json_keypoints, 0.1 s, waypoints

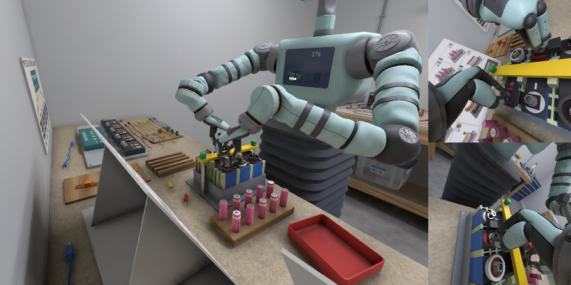R 418 -51 121, 0 0 -100, -78 62 0, 1, tips 14 30 104, 13 50 105, 6 37 54. L 470 55 121, -1 0 -100, -78 63 1, 1, tips 12 -30 104, 14 -50 105, 6 -37 56. Base. Camera 822 482 378, -54 -77 -34, -82 57 2
{"right": {"points": [418.2, -51.2, 240.7, 426.5, -57.4, 120.7, 409.9, -44.1, 120.7], "thumb": [13.6, 29.5, 103.9], "index": [13.2, 49.6, 105.2], "middle": [5.8, 37.3, 54.3]}, "left": {"points": [471.4, 54.2, 240.6, 461.7, 61.5, 120.7, 478.1, 48.2, 120.5], "thumb": [12.2, -29.8, 103.7], "index": [13.5, -50.1, 105.3], "middle": [5.5, -37.2, 56.1]}, "base": [0.0, 0.0, 0.000]}

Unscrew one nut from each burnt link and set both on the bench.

{"right": {"points": [417.6, -50.2, 241.9, 426.2, -55.2, 121.9, 408.8, -45.3, 121.9], "thumb": [13.8, 37.1, 101.9], "index": [14.6, 41.7, 102.7], "middle": [5.7, 37.2, 54.6]}, "left": {"points": [470.2, 54.2, 240.3, 461.3, 59.0, 120.3, 478.7, 49.1, 120.3], "thumb": [14.0, -36.2, 101.7], "index": [14.6, -42.4, 102.7], "middle": [5.5, -37.1, 55.9]}, "base": [0.0, 0.4, 0.000]}
